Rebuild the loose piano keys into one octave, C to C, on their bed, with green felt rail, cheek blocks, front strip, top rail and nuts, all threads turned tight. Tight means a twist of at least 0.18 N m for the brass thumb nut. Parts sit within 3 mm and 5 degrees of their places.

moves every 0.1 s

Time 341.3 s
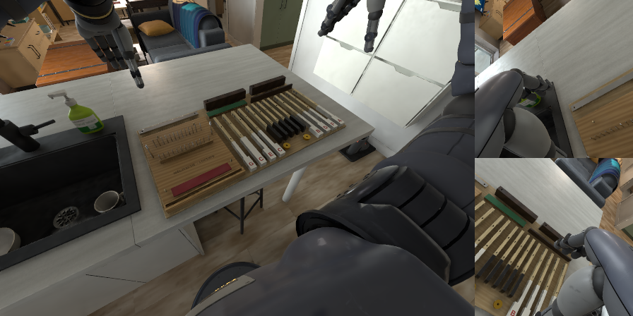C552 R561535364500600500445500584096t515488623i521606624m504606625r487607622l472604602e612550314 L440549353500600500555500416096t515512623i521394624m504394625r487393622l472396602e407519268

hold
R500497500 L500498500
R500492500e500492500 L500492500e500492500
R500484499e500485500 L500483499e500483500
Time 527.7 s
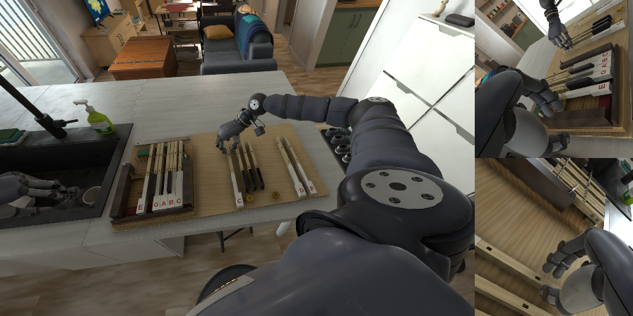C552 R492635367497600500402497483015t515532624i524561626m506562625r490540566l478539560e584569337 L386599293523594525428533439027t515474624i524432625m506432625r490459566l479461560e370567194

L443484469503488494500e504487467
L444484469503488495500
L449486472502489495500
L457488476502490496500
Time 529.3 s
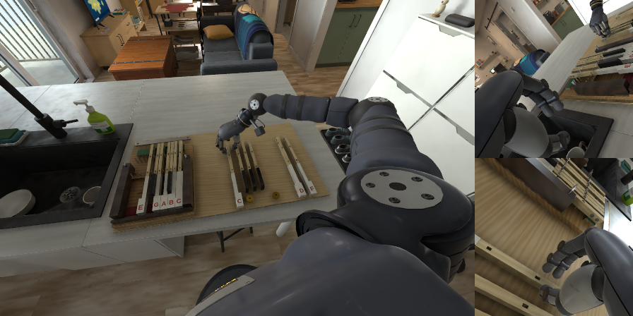C552 R492635367497600500402497483015t515532624i524561626m506562625r490540566l478539560e584569337 L356591277525590535447544427027t515474624i524432625m506432625r490460566l479461560e372562180

hold
hold
R500503500
R500507500
R500509500
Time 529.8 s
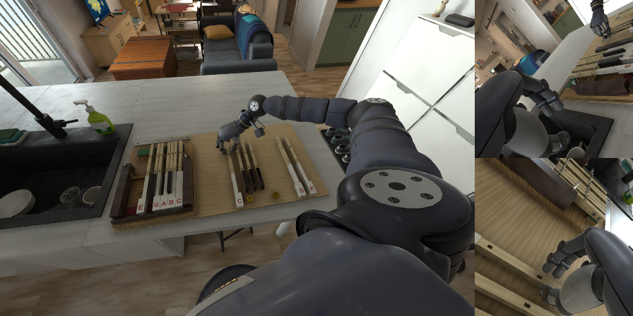C552 R492637367497600500402497483015t515532624i524561626m506562625r490540566l478539560e584570337 L356591277525590535447544427027t515474624i524432625m506432625r490460566l479461560e372562180

R500508500
R500506500
R500505500
hold
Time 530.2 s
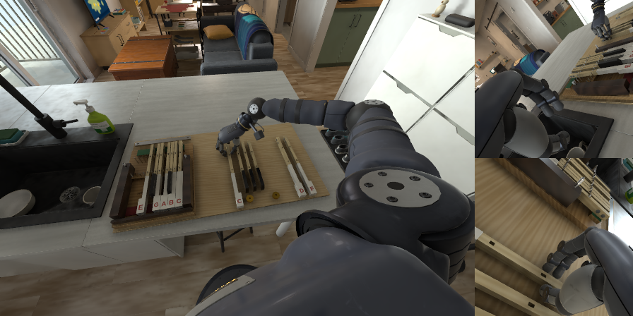C552 R492639367497600499402497483015t515532624i524561626m506562625r490540566l478539560e583571336 L356591277525590535447544427027t515474624i524432625m506432625r490460566l479461560e372562180

hold
Rt500503500i500494500m500496500
Rt500504500m500495500
Rt500504500i500493499m500495500
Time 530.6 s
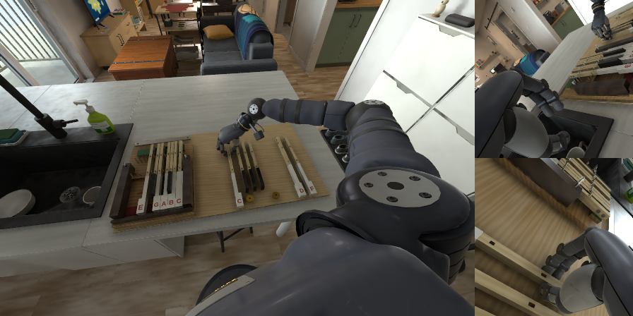C552 R492639367497600500402497483009t515534624i524557626m506558626r490540566l478539560e583571336 L356591277525590535447544427027t515474624i524432625m506432625r490460566l479461560e372562180

Rt500499500i499498499m500495500
Rt500504499i499496499m500498499
Rt501513496i498492497m500496497r500500498l501501498
Rt502521492i498489496m500493495r500500497
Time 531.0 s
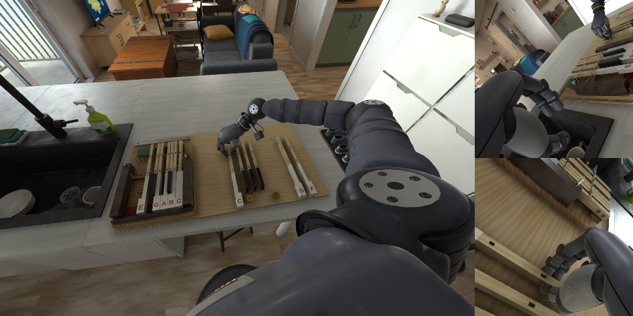C552 R492639367497600500402497483007t515534624i524556626m506556625r490540565l479539559e583571336 L356591277525590535447544427027t515474624i524432625m506432625r490460566l479461560e372562180

Rt502523491i497488495m499492495l501500497
Rm499492496r500500497l500500497
Rt502521492r500500497
Rr500500497l500500498
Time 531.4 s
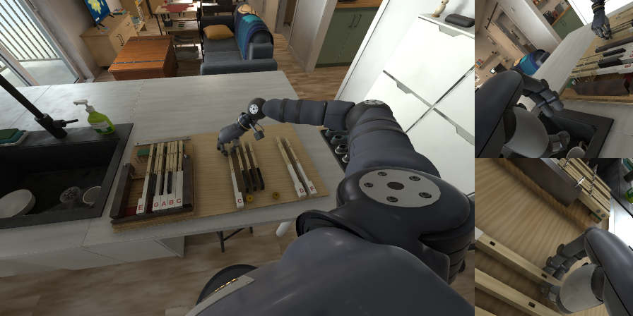C552 R492639367497600500402497483006t515535624i523556626m506556625r490540561l479540555e583571336 L356591277525590535447544427027t515474624i524432625m506432625r490460566l479461560e372562180

Rr500501497l501501498
hold
Rr500501497l500501498
R500496500
R500490500
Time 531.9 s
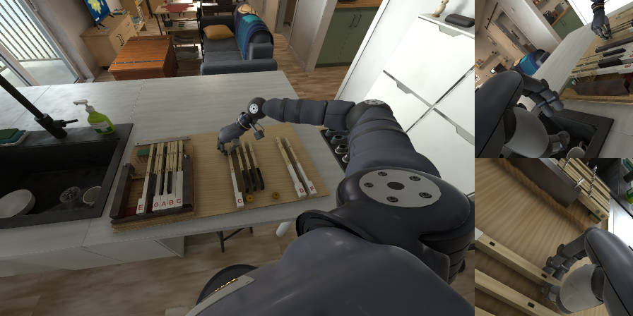C552 R492638367497600500402497483006t515535624i523556626m506556625r490541557l478541552e583571336 L356591277525590535447544427027t515474624i524432625m506432625r490460566l479461560e372562180

R501481500r500501499l500501498
R500474500
R494469499e499487504
R486468498r499501499
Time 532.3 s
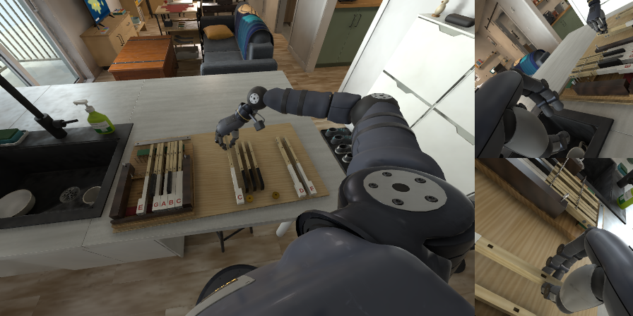C552 R490627367496600500402496483006t515535624i523556626m506556625r490542556l478542551e584567337 L356591277525590535447544427027t515474624i524432625m506432625r490460566l479461560e372562180

R472472497499500500500
R459478495498500500500
R448483494498500499500
R440486493
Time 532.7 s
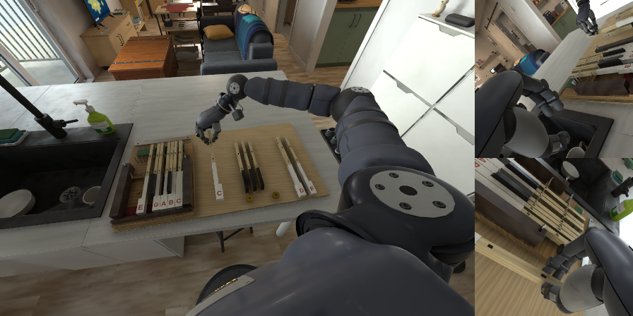C552 R472618365497600497402497483006t515535624i523556626m506556625r489543556l478542551e572566342 L356591277525590535447543427027t515474624i524432625m506432625r490460566l479461560e372562180

R436488492499500500500e445498515
R436488492499500500500e443497511
R437488492499500500500e441496507
R437488492499500500500e440496502
